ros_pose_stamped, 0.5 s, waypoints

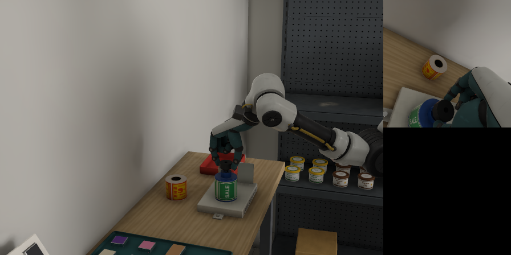R 543 -351 119, 0 0 -100, 67 -75 0, 18, tips 15 23 124, 15 70 125, 6 44 74, -10 40 66, -21 39 59. Base. Camera 861 738 589, -20 -93 -31, -98 21 -2
pose: {position: {x: 0.5428, y: -0.3509, z: 0.1190}, orientation: {x: 0.935, y: 0.356, z: 0.001, w: 0.000}}
gripper: {position: 0.0183}
thumb: {thumb_x: 0.0153, thumb_y: 0.0234, thumb_z: 0.1243}
index: {index_x: 0.0151, index_y: 0.0698, index_z: 0.1252}
middle: {middle_x: 0.0063, middle_y: 0.0437, middle_z: 0.0740}
ring: {ring_x: -0.0100, ring_y: 0.0401, ring_z: 0.0656}
little: {little_x: -0.0211, little_y: 0.0395, little_z: 0.0591}
base: {forward: 0.0000, left: 0.0000, turn_left: 0.000}

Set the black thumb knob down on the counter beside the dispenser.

pose: {position: {x: 0.5425, y: -0.3510, z: 0.1190}, orientation: {x: 0.934, y: 0.356, z: 0.001, w: 0.000}}
gripper: {position: 0.0012}
thumb: {thumb_x: 0.0162, thumb_y: 0.0390, thumb_z: 0.1205}
index: {index_x: 0.0170, index_y: 0.0536, index_z: 0.1214}
middle: {middle_x: 0.0063, middle_y: 0.0437, middle_z: 0.0710}
ring: {ring_x: -0.0100, ring_y: 0.0401, ring_z: 0.0626}
little: {little_x: -0.0211, little_y: 0.0395, little_z: 0.0561}
base: {forward: 0.0003, left: 0.0000, turn_left: 0.000}
